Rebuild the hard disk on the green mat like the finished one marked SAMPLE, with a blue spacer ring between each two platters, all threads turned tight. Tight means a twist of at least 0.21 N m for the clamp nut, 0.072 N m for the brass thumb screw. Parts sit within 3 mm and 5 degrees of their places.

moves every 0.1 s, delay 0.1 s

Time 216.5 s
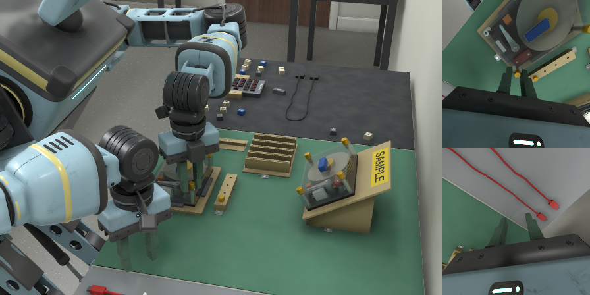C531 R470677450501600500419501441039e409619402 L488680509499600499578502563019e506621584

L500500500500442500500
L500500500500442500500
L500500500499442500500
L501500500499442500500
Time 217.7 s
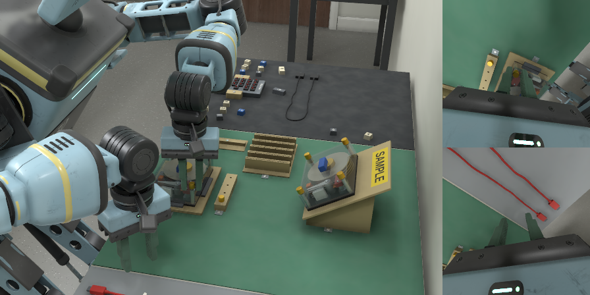C531 R470677450501600500419501441039e409619402 L488680509498600498402498481019e504612584

L500501500500443500500
L501500500500442500500
L500500500500442500500e496487499
L500500500500442500500
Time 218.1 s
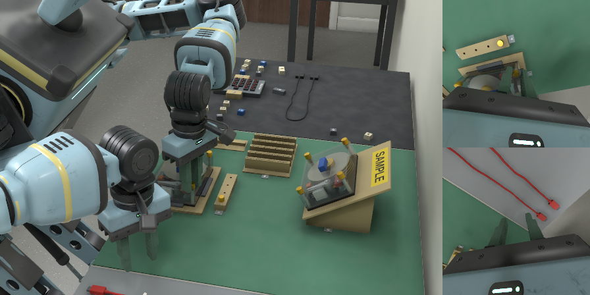C531 R470677450501600500419501441039e409619402 L488680509498600498453497412019e503608584

L500499500500443499500
L500499500500443500500
L500500500500442500500
L501500500500442500500
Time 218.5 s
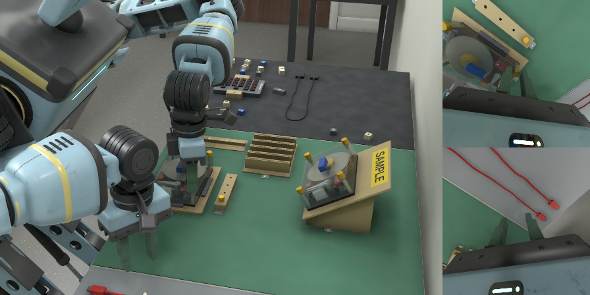C531 R470677450501600500419501441039e409619402 L488680509499600498537499407019e501603583

L500500500500450500481
L500500500500492500500
L500500500500536500500
L500500500500555500500
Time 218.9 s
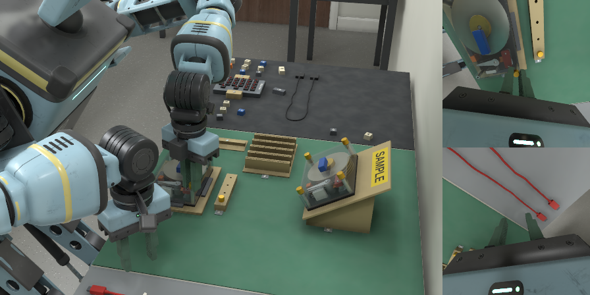C531 R470677450501600500419501441039e409619402 L488680509499600498568500427012e501603583

L499500500500559500500e504510501
L499500500500560500500
L499500500500559500500
L499501500500559500500
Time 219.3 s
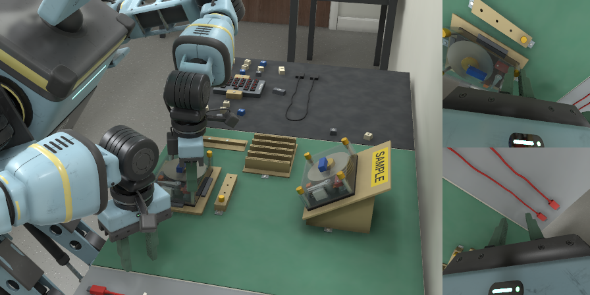C531 R470677450501600500419501441039e409619402 L488680509499600498486498401012e503608584

L499501500500559500500
L499501500501559500500e502507501
L499501500501559500500
L499501499500559501500
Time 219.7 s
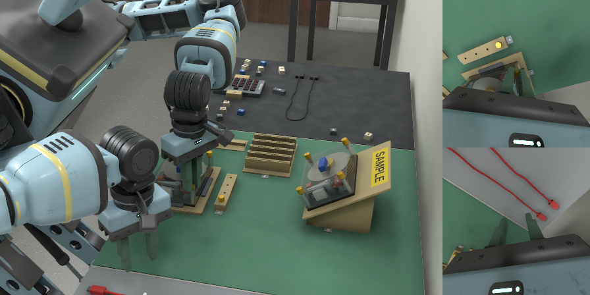C531 R470677450501600500419501441039e409619402 L488680509499600498414498449012e504612584

L499501499500559501500
L499501499500559500500e501505500
L499501500500558500500
L499501500500558500500
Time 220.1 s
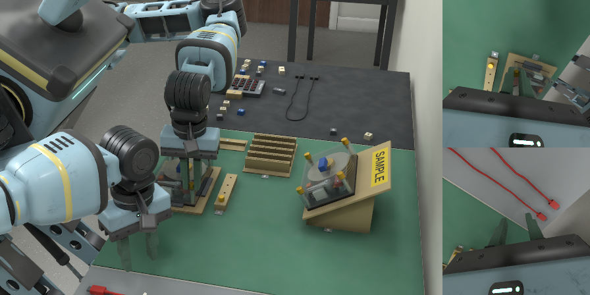C531 R470677450501600500419501441039e409619402 L488680509499600498407500536012e505615585

L499501499500559501500
L499501499501560501500
L498501499500560500500e500503498
L498501499500559500500
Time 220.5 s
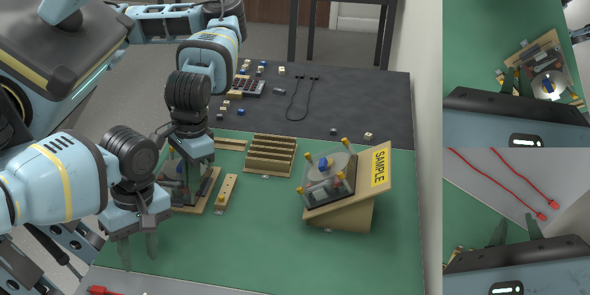C531 R470677450501600500419501441039e409619402 L488680509499600499470501595012e506618585

L498501499500558501500
L498501499500557501500
L498501499500556501500
L498501499501557500500
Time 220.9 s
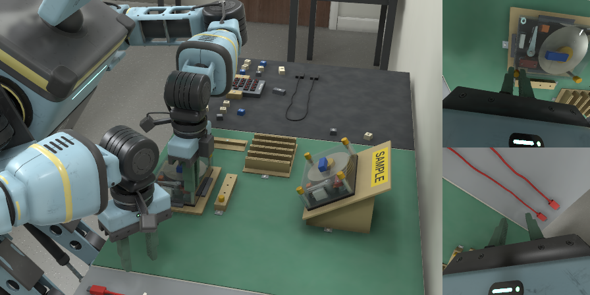C531 R470677450501600500419501441039e409619402 L488680509499600498554502584012e506620585

L498501499500557500500e500503499
L498501499500556501500
L498501499500555501500
L498501499500540501500
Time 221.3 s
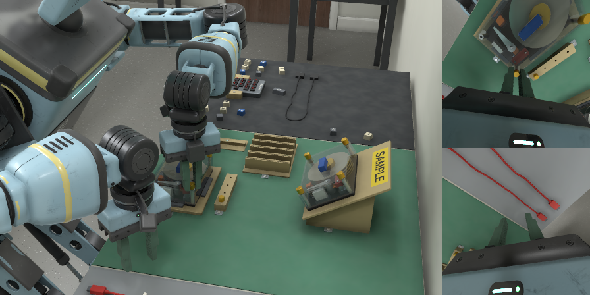C531 R470677450501600500419501441039e409619402 L488680509499600498599501515012e506622585

L498501499500517500500
hold
hold
L500500500500500500500
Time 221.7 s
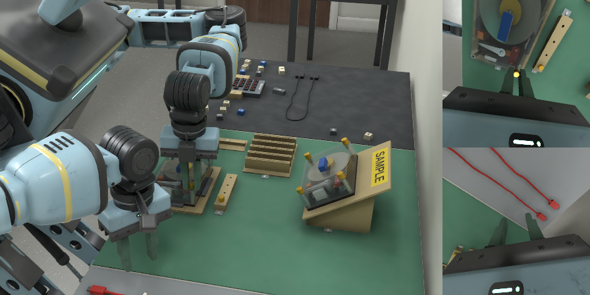C531 R470677450501600500419501441039e409619402 L488680509499600498599501489012e506623585

hold
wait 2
L499500499500476500510
L498500499500453500508
L499501500500446500500
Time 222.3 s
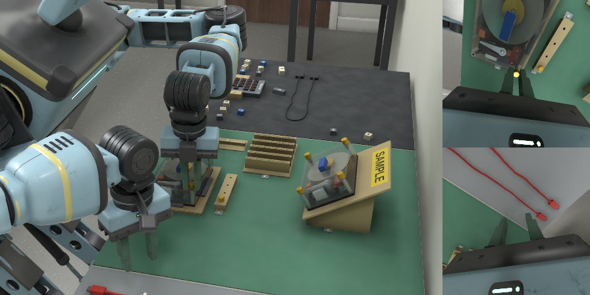C531 R470677450501600500419501441039e409619402 L488680509499600498599501514022e506622585

L500501500500445500500
L501500500500445500500
L500500500500446500500e500495502
L500500500500445500500
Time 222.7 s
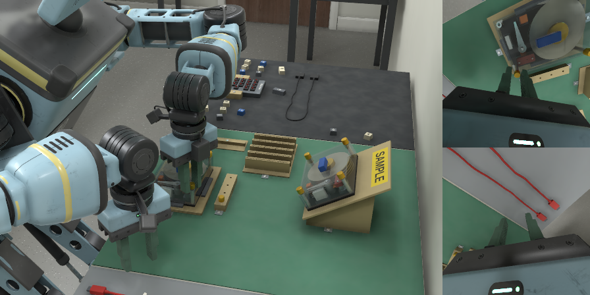C531 R470677450501600500419501441039e409619402 L488680509499600499556502583020e506621584

L500499500499445500500
L500500500499446500500
L500500500500446500500e499494499
L500500500500445500500
